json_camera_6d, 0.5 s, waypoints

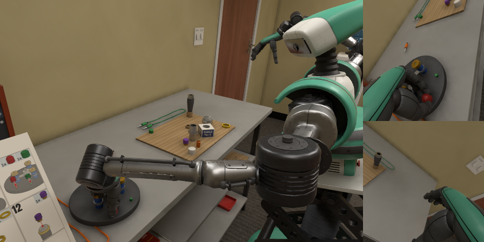R 413 -306 1232, -4 92 40, -82 -26 51, 96, tips 15 -12 123, 21 106 124, 4 106 125, -13 107 122, -28 104 102. L -172 217 625, -4 91 40, 20 40 -89, 12, tips 15 -30 124, 24 -56 126, 6 -58 126, -11 -43 56, -22 -42 51. Base. Camera 496, 4 -92 -40
{"right": {"position": [0.413, -0.306, 1.232], "rotation": [-0.574, 0.304, -0.760, -0.817, -0.264, 0.512], "gripper": 0.096, "thumb": [0.015, -0.012, 0.123], "index": [0.021, 0.106, 0.124], "middle": [0.004, 0.106, 0.125], "ring": [-0.013, 0.107, 0.122], "little": [-0.028, 0.104, 0.102]}, "left": {"position": [-0.172, 0.217, 0.625], "rotation": [0.979, -0.044, 0.201, 0.202, 0.403, -0.893], "gripper": 0.012, "thumb": [0.015, -0.030, 0.124], "index": [0.024, -0.056, 0.126], "middle": [0.006, -0.058, 0.126], "ring": [-0.011, -0.043, 0.056], "little": [-0.022, -0.042, 0.051]}, "base": [0.000, 0.000, 0.000]}

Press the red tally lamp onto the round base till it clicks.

{"right": {"position": [0.413, -0.306, 1.232], "rotation": [-0.574, 0.305, -0.760, -0.817, -0.263, 0.512], "gripper": 0.096, "thumb": [0.015, -0.012, 0.123], "index": [0.021, 0.106, 0.124], "middle": [0.004, 0.106, 0.125], "ring": [-0.013, 0.107, 0.122], "little": [-0.028, 0.104, 0.102]}, "left": {"position": [-0.170, 0.236, 0.633], "rotation": [0.979, -0.047, 0.199, 0.201, 0.400, -0.894], "gripper": 0.000, "thumb": [0.018, -0.060, 0.112], "index": [0.021, -0.040, 0.119], "middle": [0.005, -0.044, 0.118], "ring": [-0.011, -0.043, 0.057], "little": [-0.021, -0.041, 0.052]}, "base": [0.000, 0.000, 0.000]}
